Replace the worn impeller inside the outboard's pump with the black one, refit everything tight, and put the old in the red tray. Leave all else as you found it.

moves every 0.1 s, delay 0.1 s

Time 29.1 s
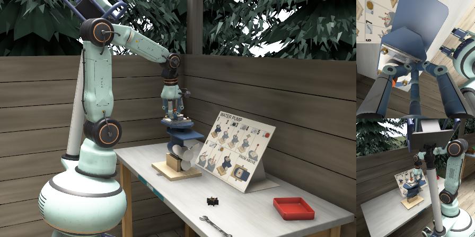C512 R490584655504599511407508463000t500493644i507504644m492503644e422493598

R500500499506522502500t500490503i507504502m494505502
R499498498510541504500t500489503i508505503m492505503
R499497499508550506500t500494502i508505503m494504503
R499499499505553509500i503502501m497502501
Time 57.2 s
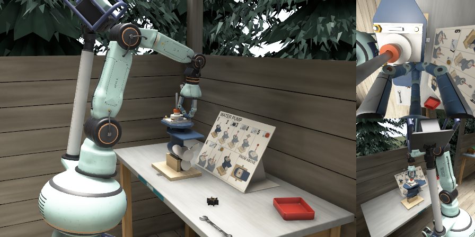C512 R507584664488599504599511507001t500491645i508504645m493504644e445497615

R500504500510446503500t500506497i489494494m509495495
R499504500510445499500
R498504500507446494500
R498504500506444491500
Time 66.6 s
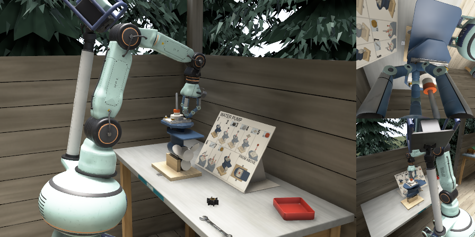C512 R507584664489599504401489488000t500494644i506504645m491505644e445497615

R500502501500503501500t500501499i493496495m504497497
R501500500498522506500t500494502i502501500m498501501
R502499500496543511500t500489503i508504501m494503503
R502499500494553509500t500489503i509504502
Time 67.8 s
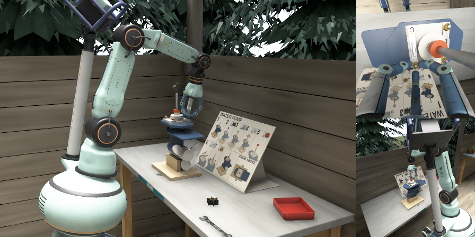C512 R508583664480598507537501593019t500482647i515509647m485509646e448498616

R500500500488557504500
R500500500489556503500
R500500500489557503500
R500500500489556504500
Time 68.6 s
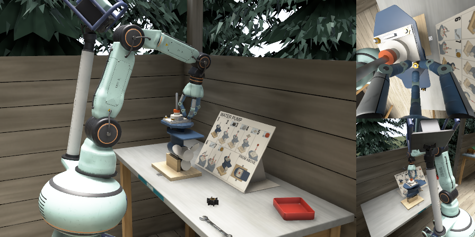C512 R508583664480598507588521458019t500482647i515509647m485509646e448498616

R500500500488556504500
R500500500489556504500
R500500500489557503500
R500500500489556503500
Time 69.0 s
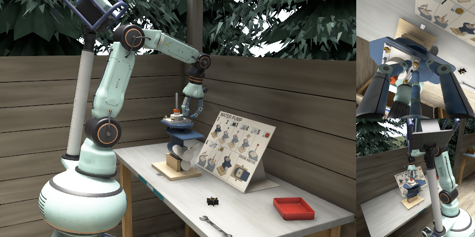C512 R508583664480598507525512404019t500482647i515509647m485509646e448498616

R500501500489556503500
R499504500489555499500
R498506501489551495500
R498504501493531495500
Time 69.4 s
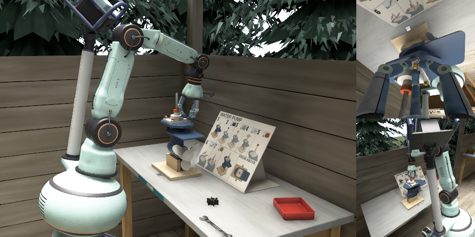C512 R508585664484599506446496416019t500482647i515509647m485509646e447498616

R500502501497511498500
Rm495499502
R500501501500500500500m494498502
Rm493498502
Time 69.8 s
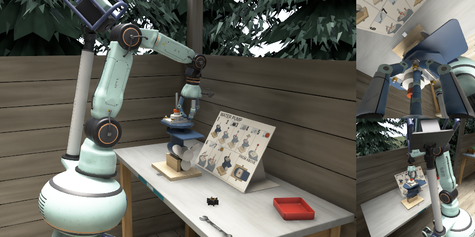C512 R508585664488599504431494428017t500482647i515509647m489510645e446497615

hold
Rt500506500i495497500m494498502
Rm496499502
Rt500506499m496499501
Rt500501499i495497499
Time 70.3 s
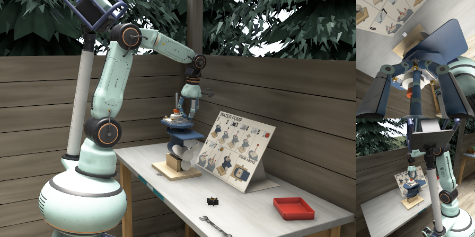C512 R508585664488599504431495428012t500486648i511506647m489510646e446497615

Ri495497500
Rt500502499i499500499m497498501
Rt500506498i495497497m502495499
Rt500510495i490495493m507493496
R499501501500496500500t500513494i486492492m510491494
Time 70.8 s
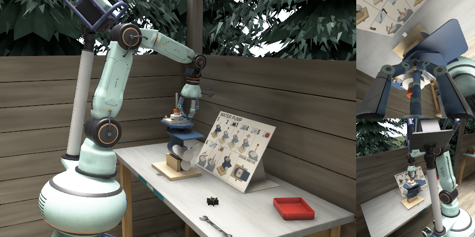C512 R508585664488599504431494428010t500487647i509505647m489510645e446497615

R499501501503476499500t500512494i487493492
R498501501506455498500
R498502500506444498500t500509496i489494493m506494497
R498503500506442498500t500507496i491494494m504497498
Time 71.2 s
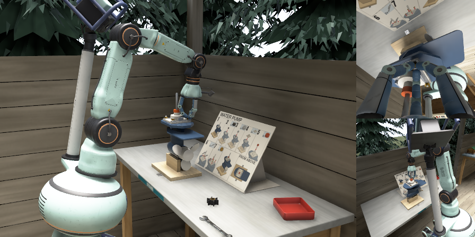C512 R508585664489599504458499409005t500489646i508505646m491507644e445497615

R498504500506442499500t500502499i496496497m502501499
R498504500506442499500t500501500i496497498m501499499
R498504500507441499500
R498504500507441499500
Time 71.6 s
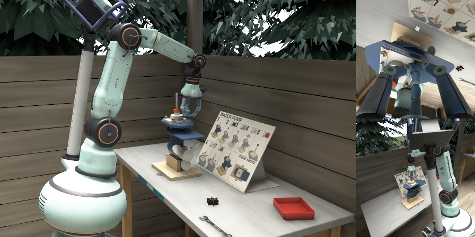C512 R508584664489599504540508409001t500493644i507504644m491505644e445497615

R498504499506442498500
R498504499506442498500
R499504499507442499500
R499504499508443501500
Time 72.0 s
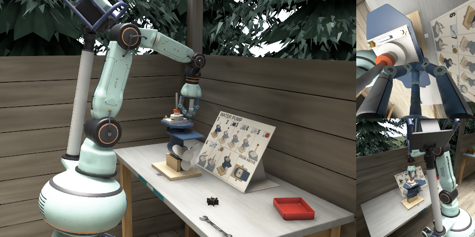C512 R508584664489599504596512473001t500493645i507504645m491505643e445497615

R500505498509444503500
R500505498510444503500t500502499i494496497m503499499
R500505499509443500500t500503498i493495496
R499505499508444496500t500504498i492495495m504498498
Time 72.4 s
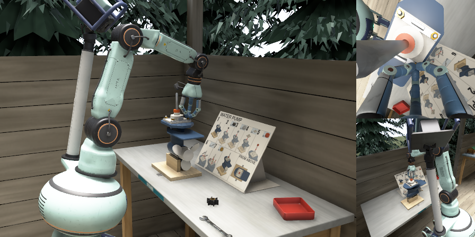C512 R508584664483598507583511555001t500493645i507505645m491505643e447498616

R499504499507443493500t500505498i491494495m505497498
R499504500506443493500t500505498i489494494m506496497
R500505500506443495500t500506497i488493493m507495496
R500505500506447497500
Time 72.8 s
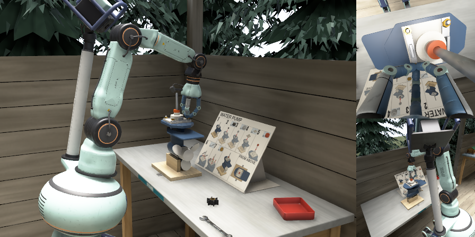C512 R507584664487599504514498599001t500494644i507505645m492506644e446497615

R500505500504467498500
R500505500501487499500
R500505500500497500500
hold
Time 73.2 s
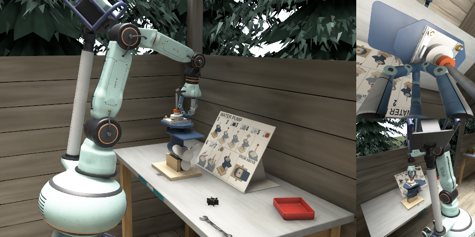C512 R507584664489599504465492594001t500494644i507505645m492506644e445497615

Rt500505498i489493493
Rt500501499i493495495m504497498
Rt500494501i501500499m498500501
Rt500489503i507503501m493503503
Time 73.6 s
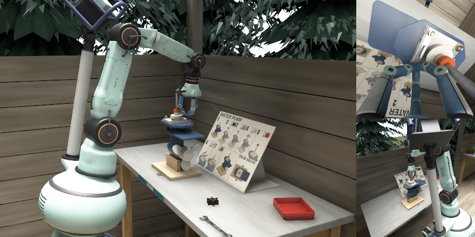C512 R507584664489599504465492593001t500493643i508505645m492506644e445497615

Rt500488504i508504502m492503503
Rt500488504i509505502m492504503
R500502500t500495501i508505502
R500500500t500499500i508505503m499500501
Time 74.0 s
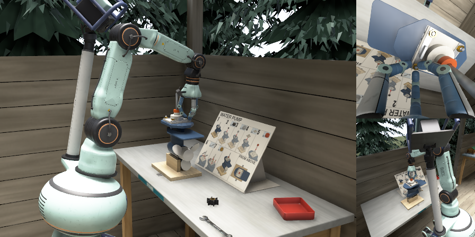C512 R508585664488599504465492593019t500480647i512507644m484509647e445497615

R499498500t500502499m501500500
R499495500t500502500i507505504
R499493501499503501500
R500493501498523504500i505505502
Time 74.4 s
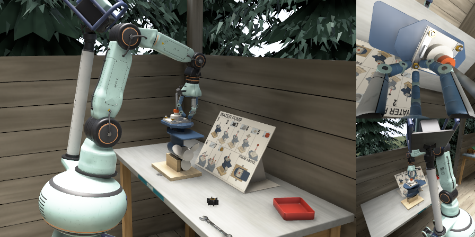C512 R507583664488599504466492594021t500482647i517508647m484509647e445497615

R501495501495544507500
R502496502492554508500i502506501
R503497504490556507500i499501500
R504499507488554505500i496497499
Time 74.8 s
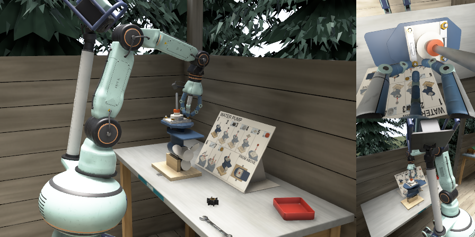C512 R508581665481598505540503592023t500482647i520513648m485509647e448498616

R505500511485552503500
R504500516484549501500i497497499
R502501518484547499500
R498500519484546497500i499499499
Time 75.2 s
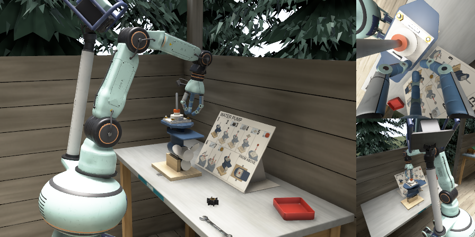C512 R510581670479598498587519545020t500482647i516509647m485509647e453500620

R495500519485545495500
R492500518485545493500
R489500516486545491500
R486500514487546489500
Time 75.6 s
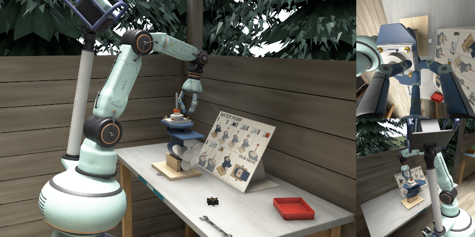C512 R507581677483598488596514476020t500482647i515509647m485509647e455503626

R485500511489547487500
R486500507491549486500
R487501504493550486500
R491504502496553487500
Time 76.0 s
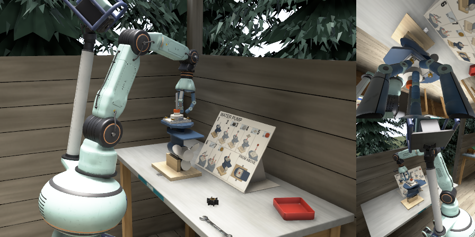C512 R501581681491598481555489417020t500482647i515509647m485509647e453502627

R495507500499553488500
R498510498501553489500
R499511498503549490500
R499506499502530494500
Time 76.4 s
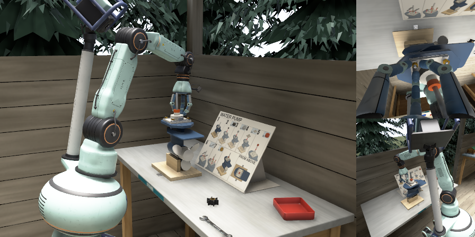C512 R499585681495599486478485404019t500482647i515509647m485509646e450500625

R499502500501510498500m498500501
hold
R500500500500500500500
Rt500506500i496498500m503498501
hold
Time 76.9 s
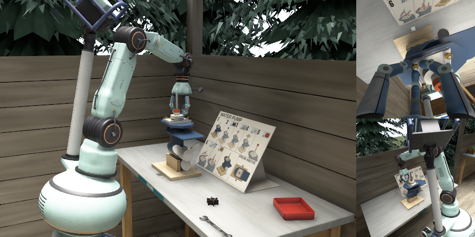C512 R499585681496599488461488409018t500482647i515509647m485508646e449500623

Rt500506500i496498500m505498500
Rt500506500i495497500m506497500
Rt500501499m502499499
R500502499t500502499i499499499m503498498
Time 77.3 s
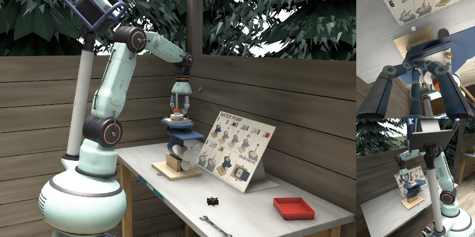C512 R499585682496599489461488409009t500489648i511506647m488507648e449500623

Rt500506496i494497496m508495495
Rt500508496i493496495m510495495
R500502499500496501500t500508497
R500501499501477503500i495497498m508496496
R500502499501457505500i498497499m508496496
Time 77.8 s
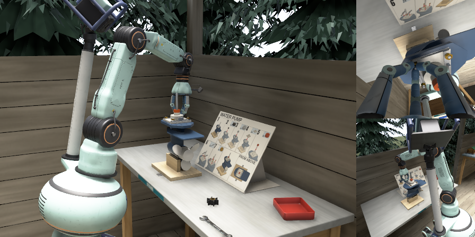C512 R499585681496599489467488406006t500488647i507505644m489505647e449500623

R500502499502448506500
R500503499502444507500t500508496m505497498
R501503499502445507500
R501503499502444507500
